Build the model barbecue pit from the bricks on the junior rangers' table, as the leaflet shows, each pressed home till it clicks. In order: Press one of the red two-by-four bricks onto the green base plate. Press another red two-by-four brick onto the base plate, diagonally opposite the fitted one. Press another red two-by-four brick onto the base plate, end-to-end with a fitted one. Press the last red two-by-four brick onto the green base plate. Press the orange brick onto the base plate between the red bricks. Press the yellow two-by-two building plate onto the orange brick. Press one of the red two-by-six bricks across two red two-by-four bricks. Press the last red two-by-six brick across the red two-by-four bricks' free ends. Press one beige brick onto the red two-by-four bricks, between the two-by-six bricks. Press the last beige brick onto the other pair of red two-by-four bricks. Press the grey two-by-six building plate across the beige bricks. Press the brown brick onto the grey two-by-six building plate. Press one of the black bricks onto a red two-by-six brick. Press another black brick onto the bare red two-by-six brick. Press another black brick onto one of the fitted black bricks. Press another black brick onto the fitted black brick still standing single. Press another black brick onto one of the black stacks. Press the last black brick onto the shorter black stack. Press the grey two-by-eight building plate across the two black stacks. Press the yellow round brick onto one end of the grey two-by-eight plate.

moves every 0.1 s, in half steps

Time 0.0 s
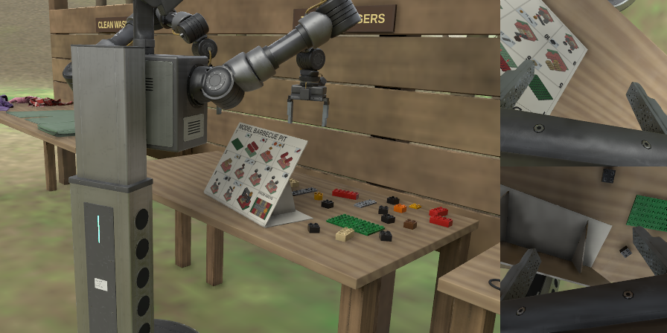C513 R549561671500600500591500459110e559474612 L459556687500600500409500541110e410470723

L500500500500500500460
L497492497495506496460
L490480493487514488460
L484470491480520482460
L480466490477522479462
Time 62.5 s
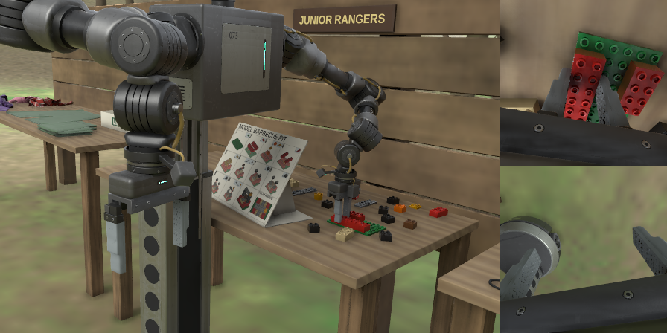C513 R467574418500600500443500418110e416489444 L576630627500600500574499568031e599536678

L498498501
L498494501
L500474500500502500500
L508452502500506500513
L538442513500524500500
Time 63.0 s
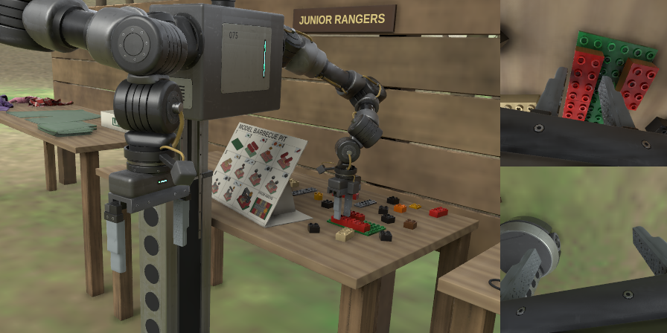C513 R467574418500600500443500418110e416489444 L576626627500600500575500567039e600534679

L572448525500544500500
L600466535500556500500
L614482539500560500500
L617492540500560500500
L619494541500562500500
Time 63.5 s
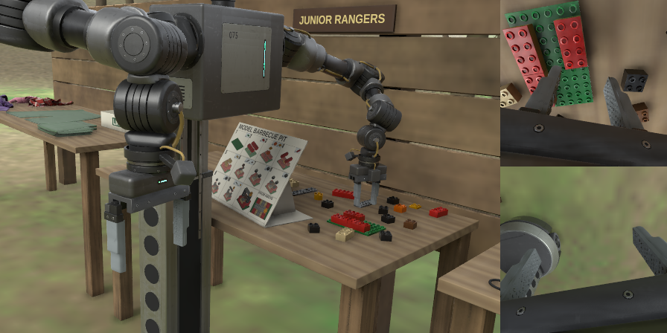C513 R467574418500600500443500418110e416489444 L598619635500600500595500531052e600522689

L617496540500560500500
L617496542500560500500
L616496540501562498500
L617496540501562498500e512484489
L617496540501562498500e517486478
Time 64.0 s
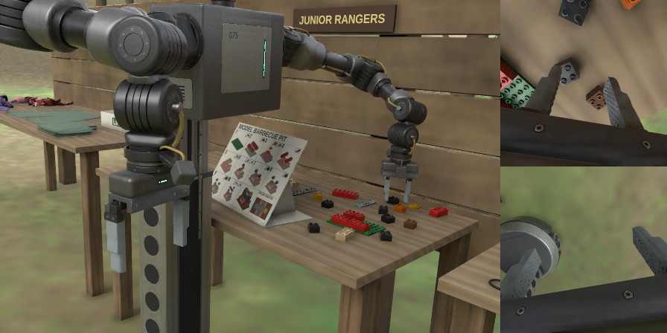C513 R467574418500600500443500418110e416489444 L625618644500600500598500482052e600517690

L619494541500562500500
L616494540500562500500
L616496540500560500500
L614498539501558498500
L610502538501556498500
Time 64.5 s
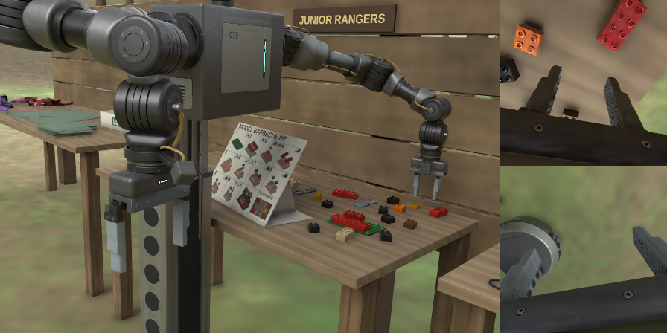C513 R467574418500600500443500418110e416489444 L653616654499600500579501438052e606517678

L589512532501550498500
L565524521501540498500
L534522512502524499500
L513512504
hold
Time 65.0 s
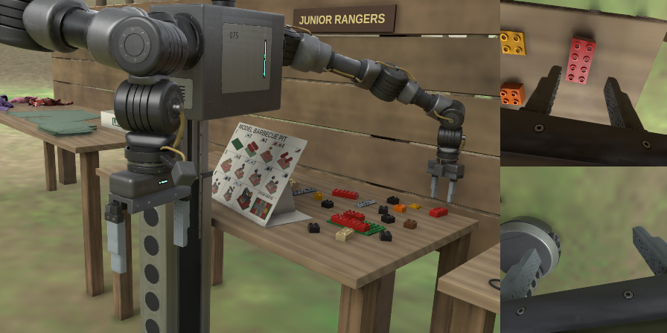C513 R467574418500600500443500418110e416489444 L667620659500600500559500419052e611522660

hold
hold
hold
L498532506500498500500
L497558510500496500493e491554452
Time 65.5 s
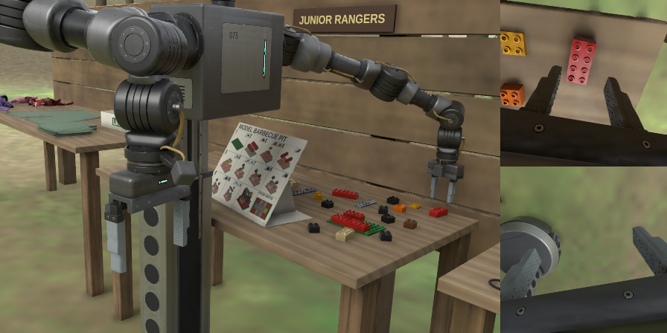C513 R467574418500600500443500418110e416489444 L666621659500600500559500420052e611523659

L497564510
L501542502
L502524501
L500516500
hold
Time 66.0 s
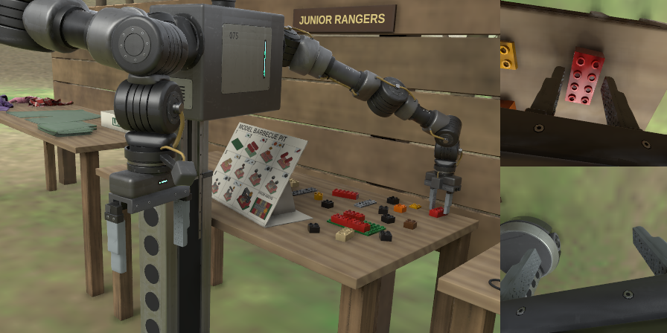C513 R467574418500600500443500418110e416489444 L666631660500600500560500420045e609534649

L500504500500500500460
L500500500500500500460
L500500500500500500460
L500500500500500500465
hold
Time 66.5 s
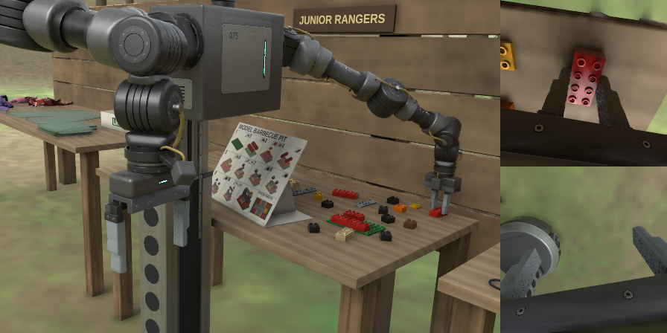C513 R467574418500600500443500418110e416489444 L666631660500600500561500420031e609534649

hold
L498498501500502500500
L492480500500508500500e510464545
L483460493500516500500e511434591
L464452481498530501500e500426623
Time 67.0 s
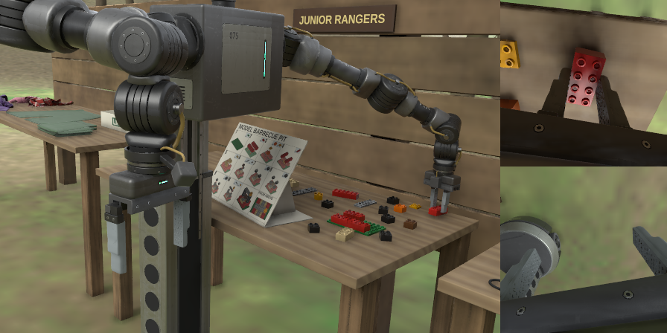C513 R467574418500600500443500418110e416489444 L665629660500600501557501418031e610529656

L442458471498540501500e485446623
L424468461498548499500
L409476453500556500500
L395484445499562502500
L388488443499566502500
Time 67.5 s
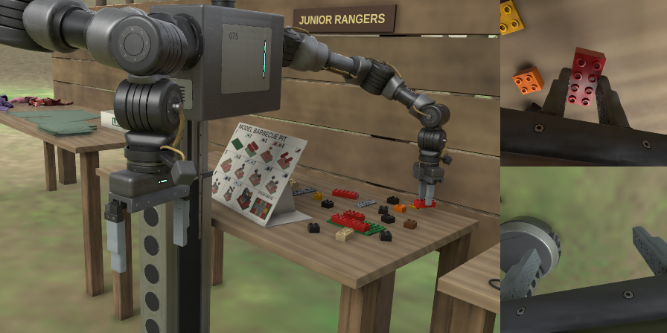C513 R467574418500600500443500418110e416490444 L648621651501600501520500402031e605518680

L386490442499566502500
L383492443499568502500
L383492443499568502500
L385490444499566502500
L385488444499566502500
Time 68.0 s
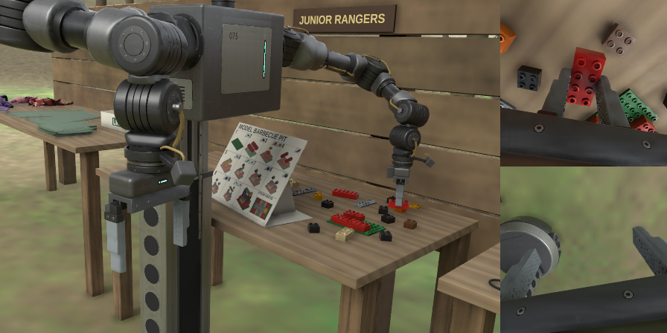C513 R467574418500600500443500418110e416490444 L621618637501600500467501406031e603517686

L389490443499566502500
L397496447499562502500
L418510460499552502500
L445520474499536502500
L472522488499520502500
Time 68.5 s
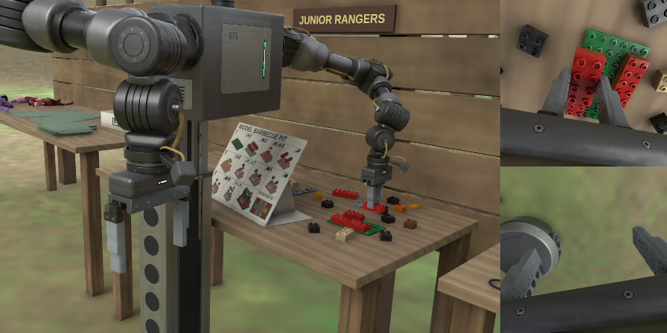C513 R467574418500600500443500418110e416490444 L600619627500600500429500430031e605521680

L491516495
L500510500
hold
L500502500
hold
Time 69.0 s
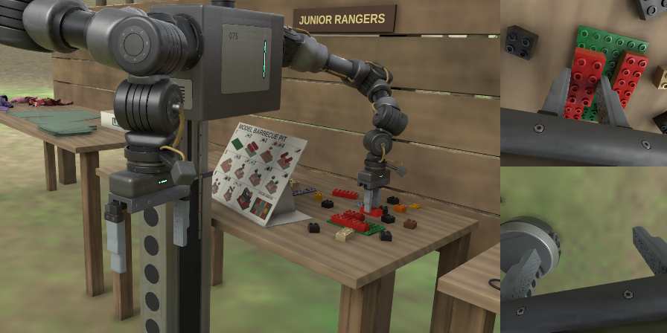C513 R467574418500600500443500418110e416490444 L599621626500600499426500432031e604522680

hold
L502520499
L503538497
L502540499501500498500
L502526501501498498500
L499516502
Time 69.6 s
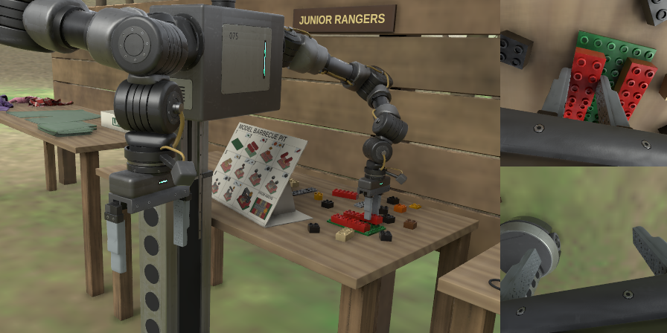C513 R467574418500600500443500418110e416490444 L599627626500600500427500432031e604526678

L498510501
L498508501
L500508500
L500512500
L500516500
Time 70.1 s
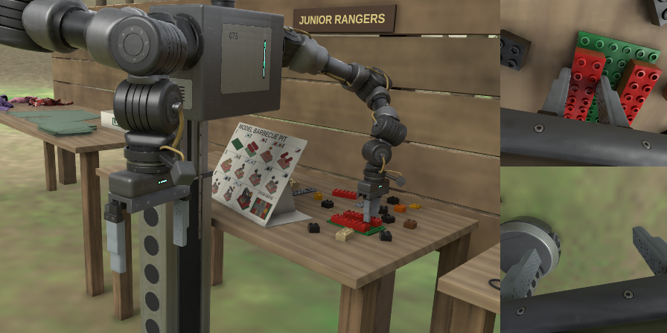C513 R467574418500600500443500418110e416489444 L599629626500600500427500432031e604527678

L500522500
L500528500
hold
hold
hold
L500510500
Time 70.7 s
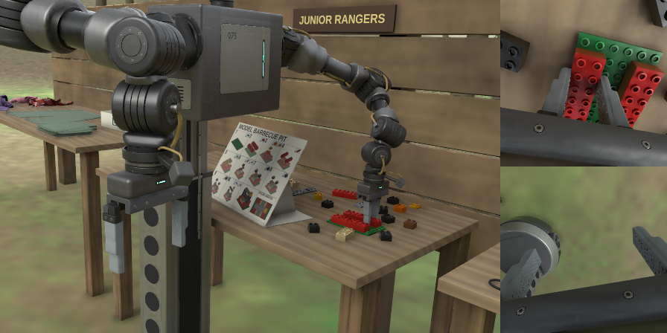C513 R467574418500600500443500418110e416490444 L599630626501600500427501432031e604528677

L499502502499500502510
L499500502499500502508
hold
hold
L498494499
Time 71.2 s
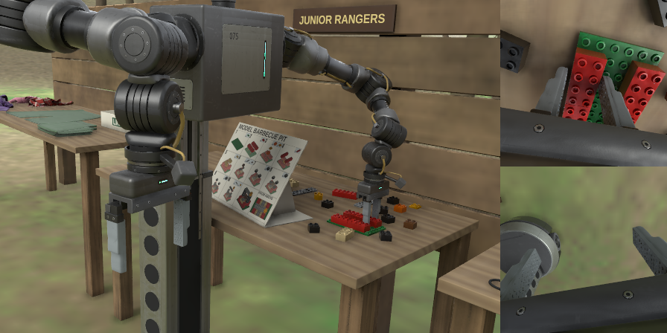C513 R467574418500600500443500418110e416490444 L599630626500600500427500432039e604527678

L501476498
L505456504500500500513
L522444523
L542446548
L561460570
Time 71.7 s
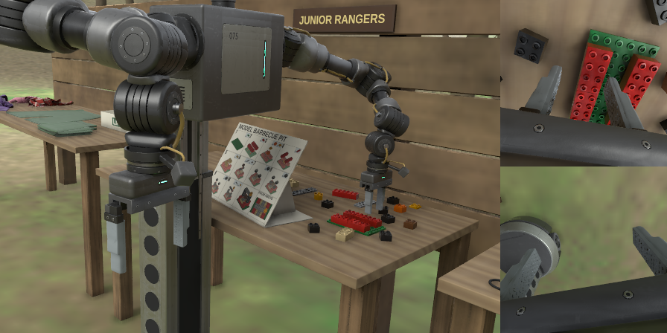C513 R467574418500600500443500418110e416490444 L603621630500600500427500432052e603521683

L573478579
L578490585
L578492585
L575492586
L576492584
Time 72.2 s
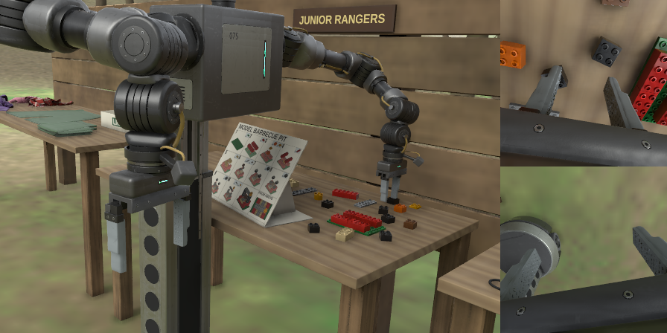C513 R467574418500600500443500418110e416490444 L620617649500600500427500432052e598514695

L576494584e494480515
L573498579
L559512563
L537524544
L517522521
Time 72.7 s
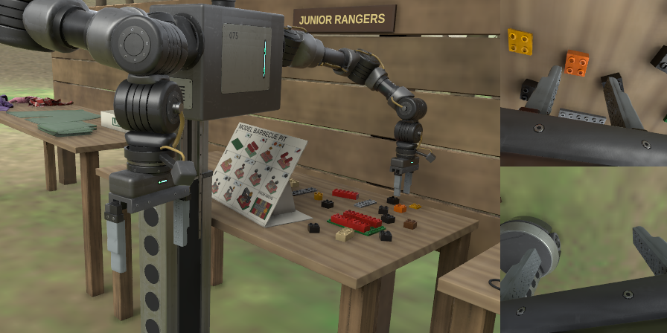C513 R467574418500600500443500418110e416489444 L635619666500600500427500432052e597512697

hold
hold
hold
hold
L499530502500498500500
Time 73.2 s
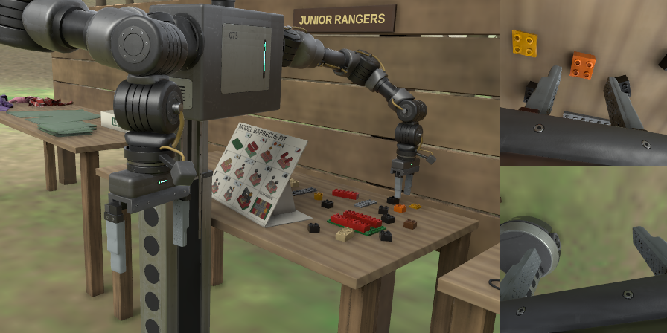C513 R467574418500600500443500418110e416489444 L635620667500600500427500432052e597512696

L498556506500496500493
L496562505
L499542504
L500524500
L500514500500500500497
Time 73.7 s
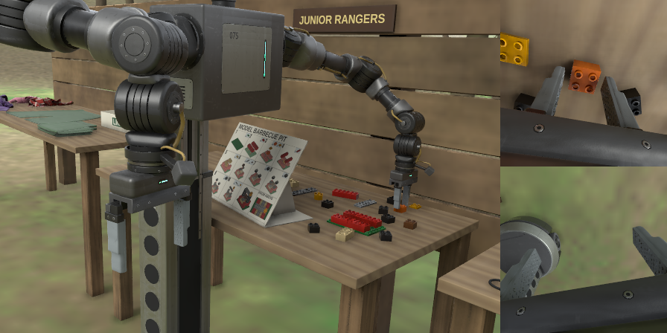C513 R467574418500600500443500418110e416489444 L635630667500600500428500430045e598518693

L498508499
L498504501500500500460
L500502500500500500460
L500500500500500500469
hold
L500496500500498500500
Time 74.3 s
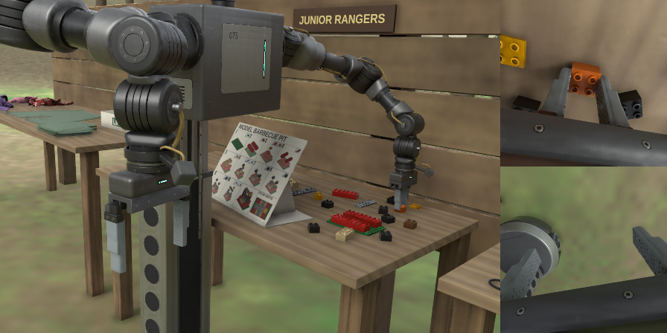C513 R467574418500600500443500418110e416489444 L635631667500600500428500430031e598519692

L498474499500490500500
L492448493500476500500
L470428475500454500500
L445424453500434500500
L421440434500422500500
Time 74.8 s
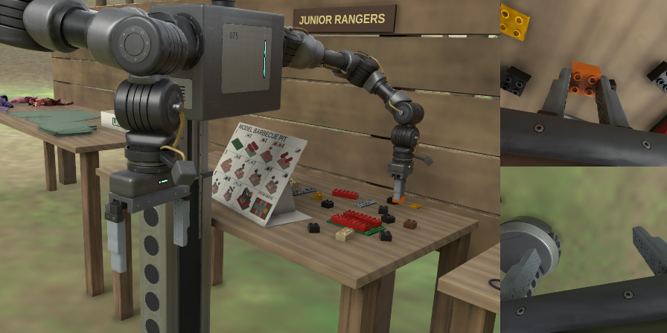C513 R467574418500600500443500418110e416489444 L630620663500600500449500414031e596513698

L410462422500420500500
L404484416499420502500
L400494413499418502500
L400500413499418502500e524524461
L402500415499418502500
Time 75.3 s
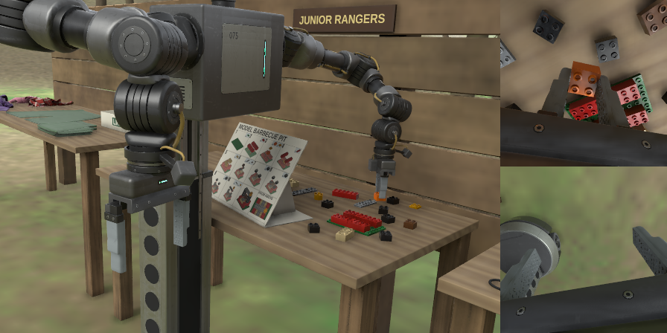C513 R467574418500600500443500418110e416489444 L608615644501600500512500401031e597515695

L404502416499418502500
L407508419499420502500
L423522434500432500500
L448532456500448500500
L473530480500470500500
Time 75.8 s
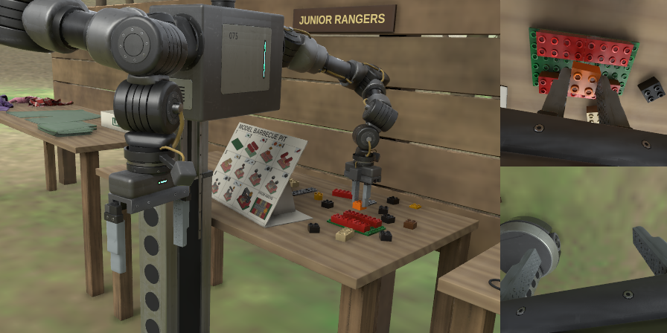C513 R467574418500600500443500418110e416489444 L589618627500600500564500423031e603525681

L492520493
L500512500
hold
hold
L500500500500498500500
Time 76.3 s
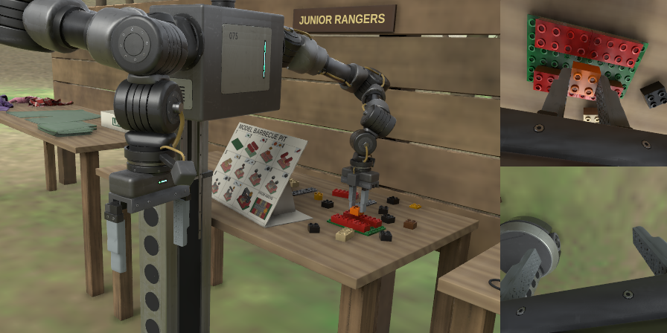C513 R467574418500600500443500418110e416490444 L588621626500600500568500426031e603527680

hold
hold
hold
L499508502493500510500
L501516502487500517500
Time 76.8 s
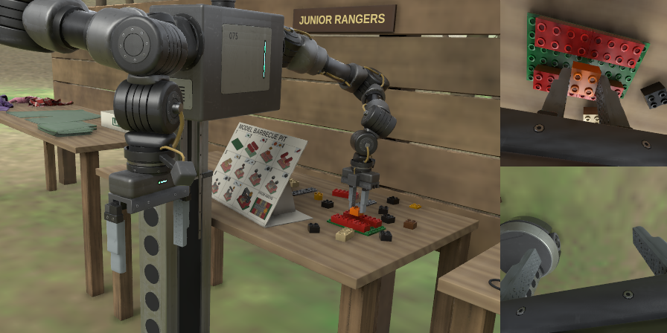C513 R467574418500600500443500418110e416490444 L588622626497600498568501427031e602527681

L501522502487500515500
L501520502492500506500
L501512502
L501506502501500498500
L502504501509500492500
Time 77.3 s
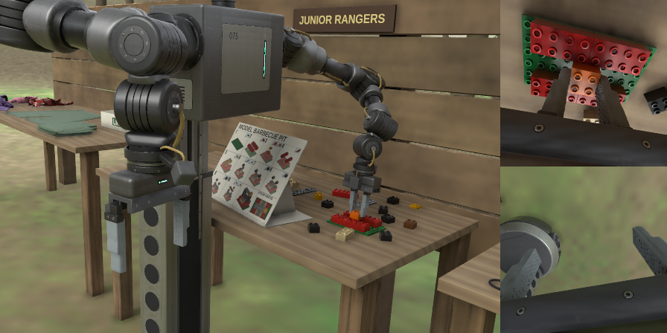C513 R467574418500600500443500418110e416490444 L588625627493600494568500427031e600527685

L500508500515500485500
L501512498513500485500
L500518500
L500518500
L499514502
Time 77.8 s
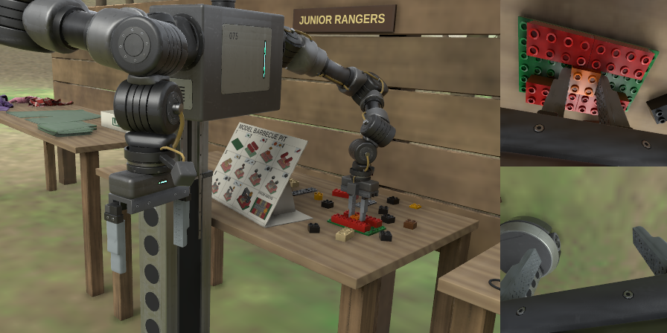C513 R467574418500600500443500418110e416490444 L588629627500600500569500427031e601531680

L500512500
L500516500
L500522500
L500522500
L499522502
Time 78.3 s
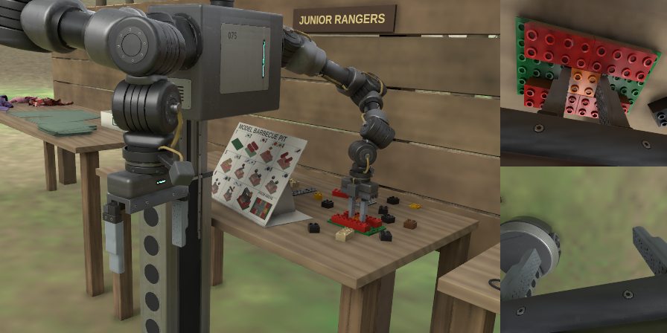C513 R467574418500600500443500418110e416489444 L588630627501600500569500427031e601532680

hold
hold
hold
hold
L499510502
L499502502499500502510
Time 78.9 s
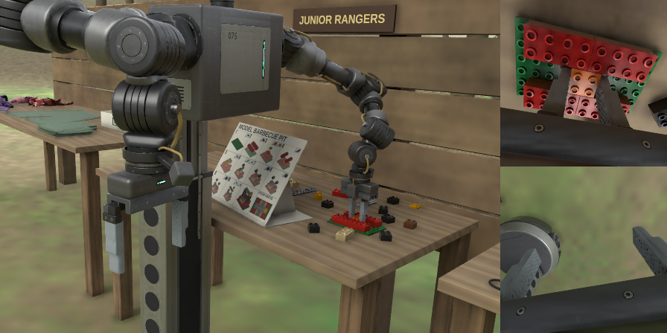C513 R467574418500600500443500418110e416490444 L588630627501600500569500427031e601532680

L499500502499500502508
hold
hold
L500492500
L501474498500498500500e509480498
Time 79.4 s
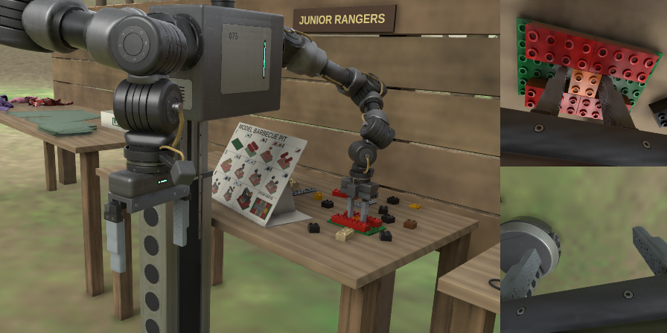C513 R467574418500600500443500418110e416490444 L588630627500600500569500427039e601532680

L507452504500492500513
L531444523500474500500
L559450548500454500500
L583468568500442500500
L593486575500438500500
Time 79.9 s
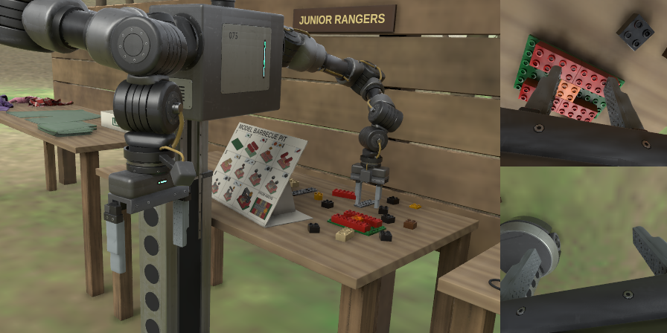C513 R467574418500600500443500418110e416489444 L599619636500600500587500451052e600522688

L596496578500436500500
L597498576500436500500
L597498576500438500500
L597498576500438500500
L595498575500438500500
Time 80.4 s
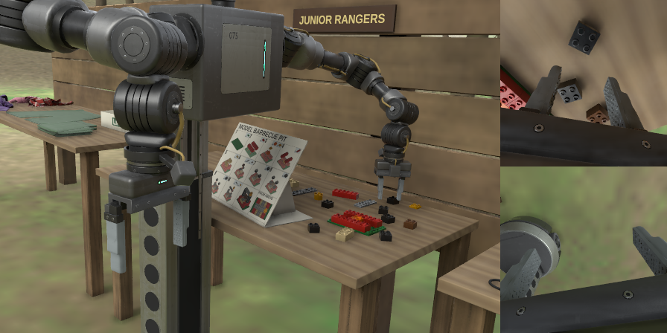C513 R467574418500600500443500418110e416489444 L622619654500600500600500500052e596516697

L595498575501438498500
L596500578501436498500
L597500576501436498500e513502483
L595500575500438500500
L592502572500440500500
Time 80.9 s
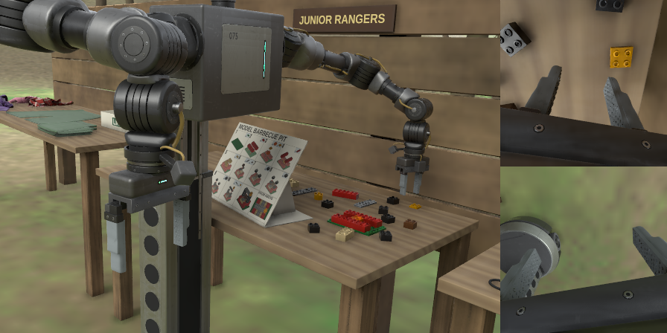C513 R467574418500600500443500418110e416490444 L644619672500600499587501549052e597516695

L573514558502450501500
L549526541502462499500
L524524519502480499500
hold
hold
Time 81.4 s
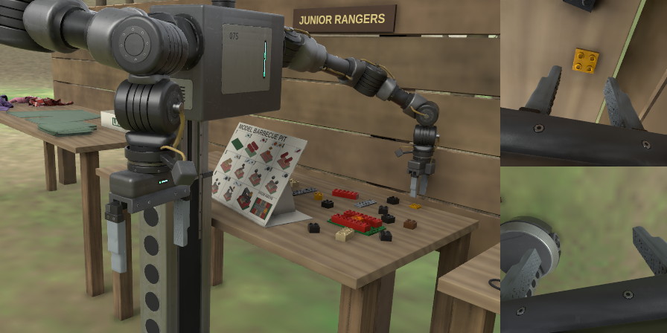C513 R467574418500600500443500418110e416490444 L653623679500600500574500567052e601521686

hold
L496532505500498500500
L495562509500496500493
L496568507
L499548504500500500490
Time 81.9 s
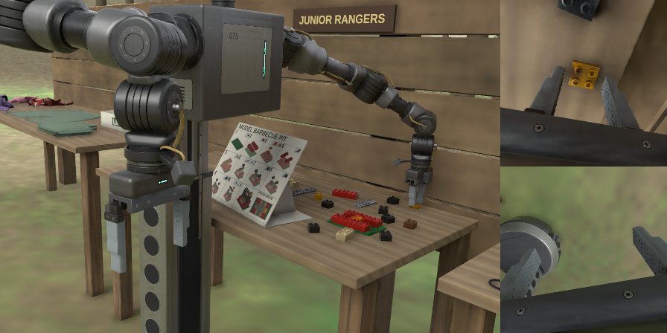C513 R467574418500600500443500418110e416490444 L652632680500600500573500569042e601527683

L500522500
L498508499501500498460
L498500499501500498460
L499500502500500500469
hold
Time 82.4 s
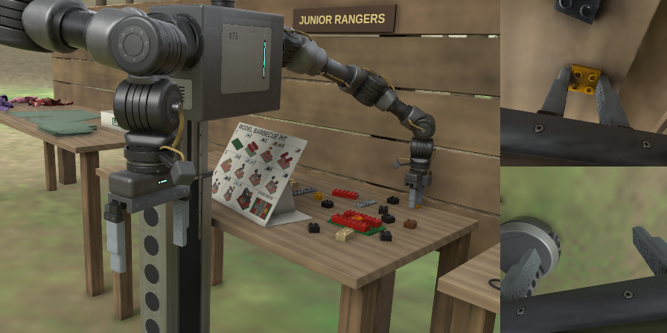C513 R467574418500600500443500418110e416490444 L652634680500600500573500568031e601529681

L501496498
L495478494500506500500
L486458490500516500500
L461450470500534500500
L436456448500550500500
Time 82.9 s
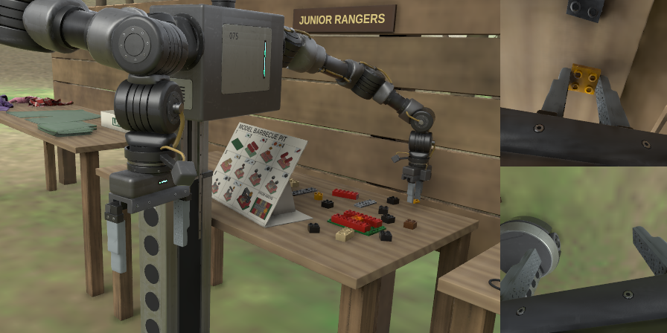C513 R467574418500600500443500418110e416490444 L648627677500600501582500557031e600523687

L416468430500558500500
L408478423499562502500e480468540
L406486423499562502500e489476524
L406488423499562502500
L406490423499562502500
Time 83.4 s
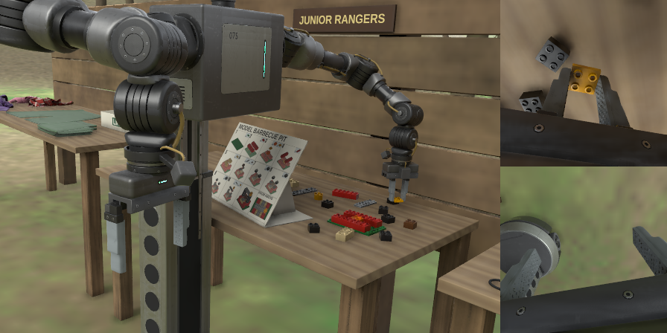C513 R467574418500600500443500418110e416489444 L627622659500600501599499511031e596516696

L406488423499562502500
L408488423499562502500
L408488423499562502500
L408488423499562502500
L406488423499562502500
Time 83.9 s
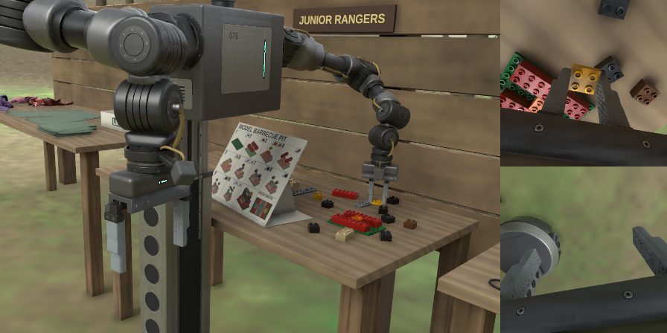C513 R467574418500600500443500418110e416489444 L605619641500600500592500462031e597519694

L408488423500562500500
L413492427500558500500e527528441
L429506442500550500500e523530442
L451520461499538502500
L475524480499522502500
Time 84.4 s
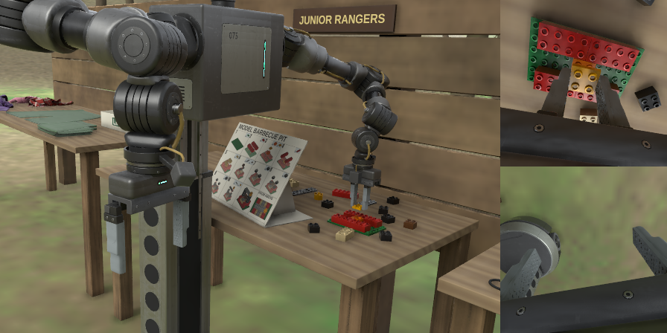C513 R467574418500600500443500418110e416489444 L589620627500600500569500428031e602525681

L492518493
L498510499
L499506502
L500502500
hold
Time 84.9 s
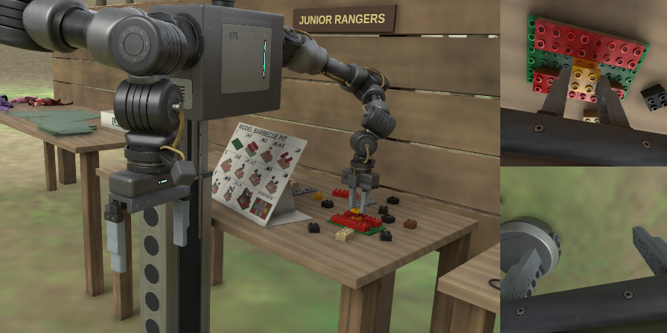C513 R467574418500600500443500418110e416489444 L588622626500600500568500427031e602527680

hold
hold
L500512500
L498522499
L498524499
L500516500
